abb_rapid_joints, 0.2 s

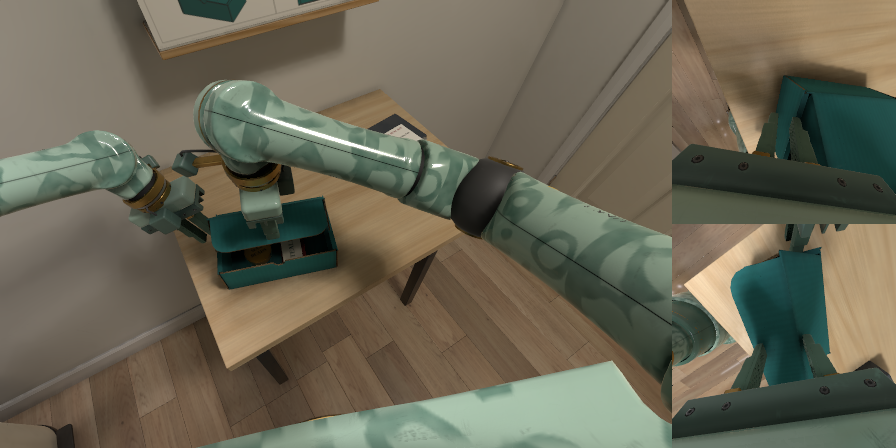R joints 64 3 -67 92 101 -136 33, 439 35 174, 14 1 -99, 99 4 14, 51. L joints 81 39 -102 82 120 -65 54, 495 168 76, -5 -37 -93, 3 -93 37, 17. Torso joints 391. Base. Head -10 55. Camera 117 -14 597, 56 -10 -82, -18 -98 0
T_ROB_R: MoveAbsJ [63.9,2.8,-67.0,91.6,100.6,-135.6,33.0], vmax, fine, tool0;
T_ROB_R: g_MoveTo 50.6;
T_ROB_L: MoveAbsJ [80.5,38.8,-102.2,81.6,120.2,-65.1,54.3], vmax, fine, tool0;
T_ROB_L: g_MoveTo 17.3;
Set_torso [390.9];
Set_base [0.0,0.0,0.0];
Set_head [-10.4,55.3];

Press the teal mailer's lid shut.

T_ROB_R: MoveAbsJ [63.8,2.7,-66.9,91.2,100.2,-135.5,32.7], vmax, fine, tool0;
T_ROB_R: g_MoveTo 50.5;
T_ROB_L: MoveAbsJ [80.0,38.3,-102.6,80.7,119.8,-65.3,54.3], vmax, fine, tool0;
T_ROB_L: g_MoveTo 15.9;
Set_head [-10.5,55.3];
